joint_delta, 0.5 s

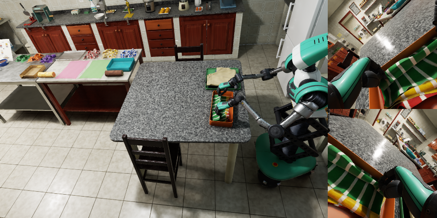R joints 45 27 -39 100 15 -74 39, 612 -117 858, 17 1 -99, 98 3 17, 0, tips 18 50 120, 24 60 126, 4 52 123, -12 50 122, -27 53 109. L joints 47 27 -43 99 15 -73 42, 614 108 860, 18 -1 -98, -98 4 -18, 0, tips 13 -63 114, 20 -47 122, 3 -54 124, -13 -51 122, -27 -53 109. Torso joints 224. Base. Camera 607 1392 2109, 26 -69 -68, -96 -23 -13

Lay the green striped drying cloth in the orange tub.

R458520497541482504520500t502524485i496475489m501494497r500500500l500500500 L468528487548488497529500t506491494i499512494m502507496r500500500l500500500
